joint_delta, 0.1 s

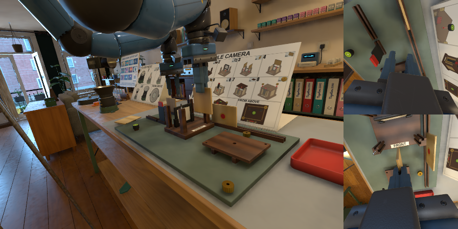R joints -24 20 86 -1 -106 -66, 515 -23 165, 0 -1 -100, 100 0 0, 4. L joints -2 23 76 0 -99 60, 573 196 132, -1 0 -100, 85 -53 -1, 24. Torso joints 821. Base. Camera 147 -376 240, 55 78 -28, 79 -60 -11

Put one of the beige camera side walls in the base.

R444498531503468557496 L539527455501518626500 B500500500
